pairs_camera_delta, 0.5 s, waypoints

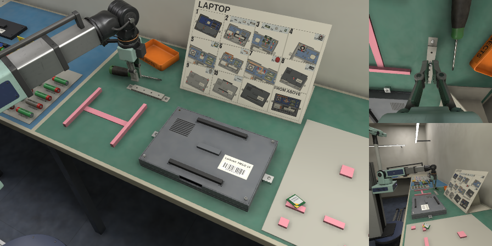R -163 -160 1178, 6 67 74, 34 -71 62, 7. Base. Camera 820, -6 -67 -74

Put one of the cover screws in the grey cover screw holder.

position x=-6 y=+13 z=+26 rotation rx=+0.7 ry=+5.6 rz=+6.3 grip=-7 | base forward=+0 left=+0 turn_left=+0.0
